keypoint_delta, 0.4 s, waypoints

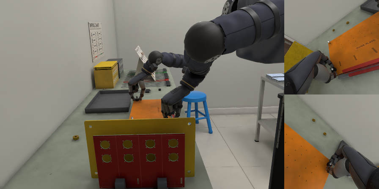R -45 354 1115, 0 100 0, -100 0 -6, 8, tips 16 31 124, 16 61 126, 7 45 63, -10 43 56, -22 41 51. L 97 354 829, 0 100 0, 99 0 16, 7, tips 16 -31 125, 16 -62 126, 7 -45 63, -10 -43 56, -22 -41 51. Base. Camera 448, -1 29 96, 100 5 0

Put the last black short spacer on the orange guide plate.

R500477500507500500492500499t499495500i499506500m500499506r500498506l500498505 L500476500507501502493501499t499505500i499494500m500501507r500502506l500502505 B500500500
